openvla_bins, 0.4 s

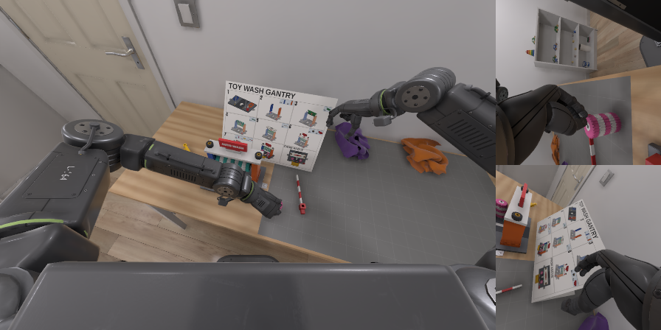R 282 -112 513, 0 55 84, -56 -69 45, 52, tips 13 7 105, 20 71 106, 6 72 105, -8 34 55, -18 33 50. L 82 136 545, 44 15 88, -64 -64 42, 0, tips 14 -35 103, 21 -45 106, 5 -44 106, -8 -35 51, -18 -34 46. Base. Head 0 56. Camera 622, 0 -55 -83

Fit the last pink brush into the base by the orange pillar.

128 128 128 128 128 128 164 128 128 128 128 128 128 128 128 128 128 128 128 128 128 128 131 129 135 128 128 128 178 128 145 127 126 113 127 128 112 127 128 129 130 128 130 130 128 128 128 128 128
